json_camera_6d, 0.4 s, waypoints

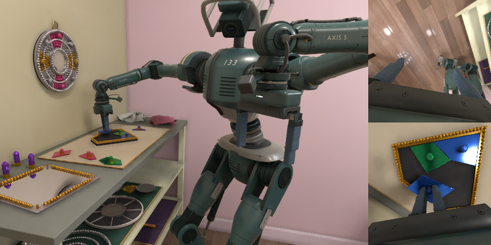R -391 24 1370, 5 96 28, 64 19 -74, 14. L 157 53 547, -3 97 23, -56 -20 80, 110. Base. Camera 407, 3 -97 -23
{"right": {"position": [-0.391, 0.024, 1.370], "rotation": [0.768, -0.216, 0.603, 0.639, 0.191, -0.745], "gripper": 0.014}, "left": {"position": [0.157, 0.053, 0.547], "rotation": [-0.829, 0.104, -0.550, -0.559, -0.204, 0.804], "gripper": 0.110}, "base": [0.000, 0.000, 0.000]}

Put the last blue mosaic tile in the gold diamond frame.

{"right": {"position": [-0.391, 0.034, 1.364], "rotation": [0.800, -0.201, 0.566, 0.598, 0.190, -0.778], "gripper": 0.009}, "left": {"position": [0.158, 0.052, 0.547], "rotation": [-0.829, 0.104, -0.550, -0.559, -0.205, 0.804], "gripper": 0.110}, "base": [0.000, 0.000, 0.000]}
